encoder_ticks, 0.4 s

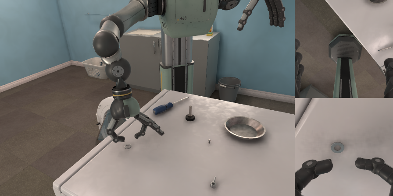R joints 75 42 -65 42 -79 -16 -6, 686 -466 30, 20 2 -98, -1 100 2, 31, tips 0 -25 129, 23 103 129, 0 24 130, -23 103 129. L joints 137 8 -123 81 -75 49 -114, 555 59 329, 0 0 -100, 0 -100 0, 126, tips 0 76 145, 23 -74 147, 0 -74 147, -23 -74 147. Torso joints 823. Camera 1249 -515 472, -87 18 -46, 23 97 -6
2906,2524,1303,2526,1145,1862,1976,31,0,-25,129,23,103,129,0,24,130,-23,103,129,3606,2140,650,2968,1196,2611,747,126,0,76,145,23,-74,147,0,-74,147,-23,-74,147,823

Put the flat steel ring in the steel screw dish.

2904,2523,1302,2519,1150,1864,1971,31,0,-25,128,23,102,129,0,23,131,-23,102,129,3606,2140,650,2968,1196,2611,747,126,0,76,145,23,-74,147,0,-74,147,-23,-74,147,823
